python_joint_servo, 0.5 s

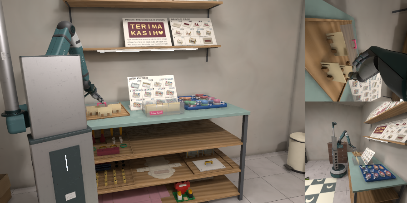R joints 48 28 135 -39 -49, 395 -387 122, -5 -63 -77, 98 -19 10, 25, tips 15 26 124, 21 67 126, 4 67 125. Torso joints 645. Base. Camera -1157 168 466, 82 -53 -22, -55 -83 -3
arm.servo_j([0.839, 0.490, 2.355, -0.685, -0.848])
arm.gripper.move(0.025)
arm.move_thumb(0.015, 0.026, 0.124)
arm.move_index(0.021, 0.067, 0.126)
arm.move_middle(0.004, 0.067, 0.125)
torso.move(0.645)
base.move(0.000, 0.000, 0.000)

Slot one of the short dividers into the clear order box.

arm.servo_j([0.890, 0.624, 2.330, -0.831, -0.932])
arm.move_thumb(0.015, 0.027, 0.124)
